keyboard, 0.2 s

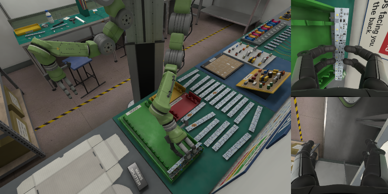R -478 583 606, 0 100 0, 78 0 -62, 126, tips 18 -74 147, 18 74 147, -18 74 147, -18 -74 147. L 157 682 256, 47 67 -58, 42 -74 -52, 18, tips 18 18 129, 18 -16 130, -18 -16 130, -18 17 129. Base. Camera 736, -3 74 67, 100 4 0

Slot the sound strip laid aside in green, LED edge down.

L> f4 x4
